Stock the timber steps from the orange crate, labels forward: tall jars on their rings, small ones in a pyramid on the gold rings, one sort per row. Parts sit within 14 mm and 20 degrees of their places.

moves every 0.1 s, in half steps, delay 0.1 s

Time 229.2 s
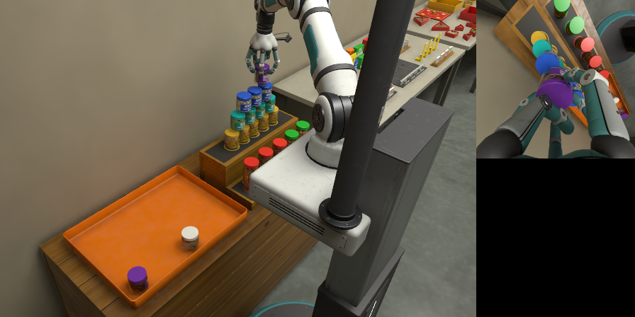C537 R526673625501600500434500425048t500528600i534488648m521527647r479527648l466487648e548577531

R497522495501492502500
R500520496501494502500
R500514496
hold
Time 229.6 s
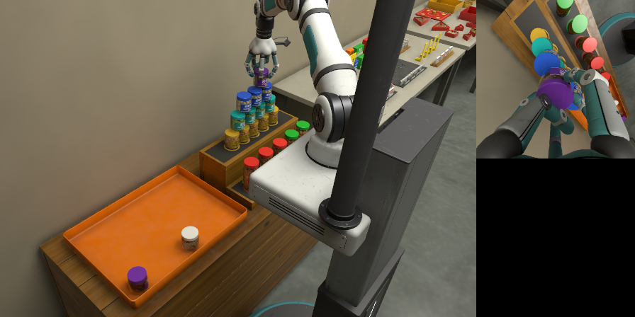C537 R526677625500600500437500422048t500528600i534488648m521527647r479527648l466487648e548578531

hold
hold
Ri510497500m507510500r494508500l493498500
Ri511496500m506509499r493509500l488496500
Rr493509500
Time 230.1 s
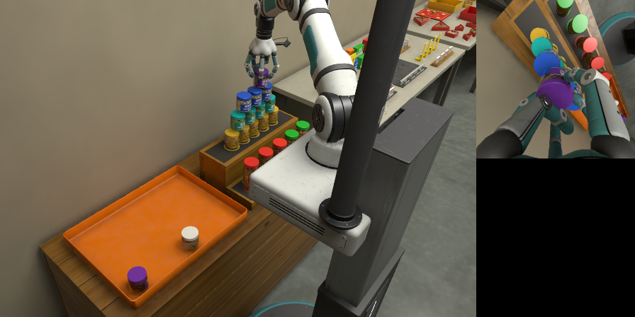C537 R526677624500600500437500422052t500528600i536488648m522530647r478529648l465487648e548579531

Ri509497500m505507500r495507500l490497500
R501498497i502500499m502502500r499502499l498501499
Ri499501499m500501500r501500499l502502499
Ri497502499m499499500
Ri498501499l502501499
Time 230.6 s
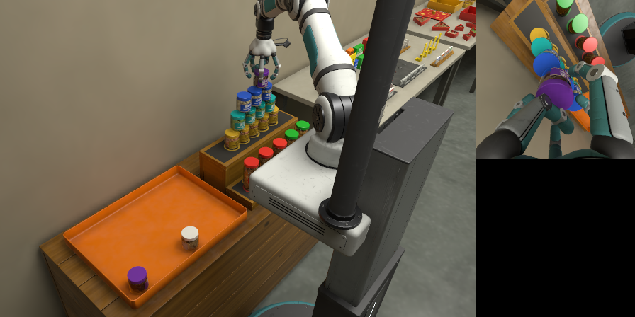C537 R526678624500600500437500422063t500528600i544485648m527537647r473536647l456485648e548579531

Rl501501499
hold
hold
hold
hold
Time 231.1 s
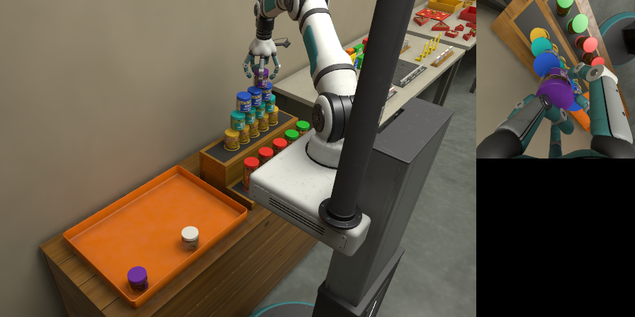C537 R526678624500600500437500422062t500528600i543486647m527536647r473536647l458486647e548579531

R499498494
hold
hold
R501496497
hold
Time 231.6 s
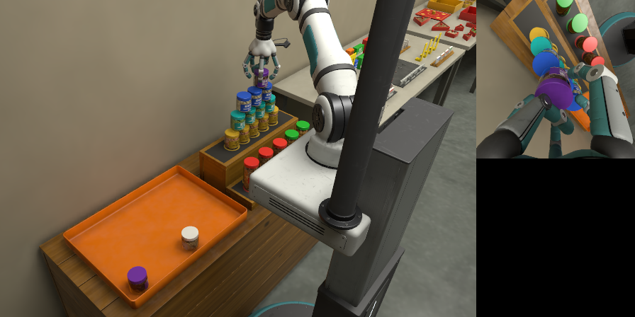C537 R525678624500600500437500422063t500528600i543486647m527536647r473536647l458486647e548578531

R501492497
R501472497500498500500
R499452494500496500500
R491446475500494500500
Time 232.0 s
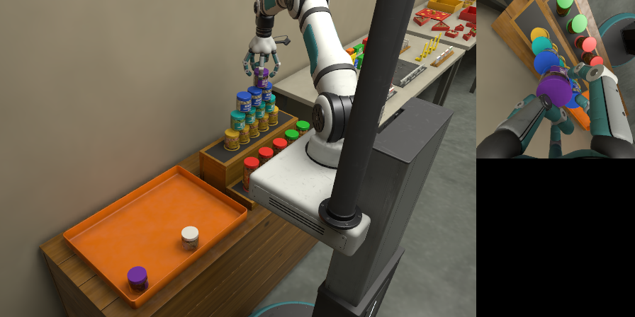C537 R525674624500600500438500421063t500528600i543486647m527536647r473536647l458486647e548577531

R478454453500492500500
R461476423500488500500
R446500397500484500500
R442516388500482500500
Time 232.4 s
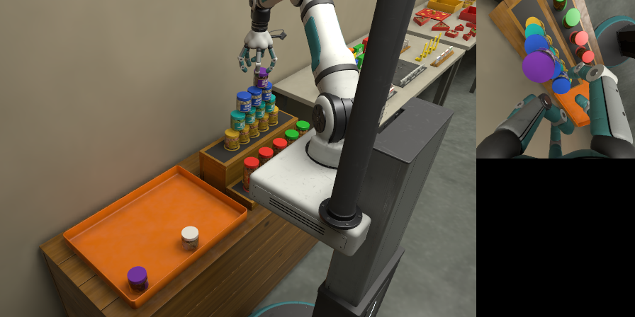C537 R519667612500600500444500417062t500528600i543486647m527536647r473536647l458486647e546567523

R442526388500480500500
R442534390500480500500
R444538389500480500500
R445540391498478501500
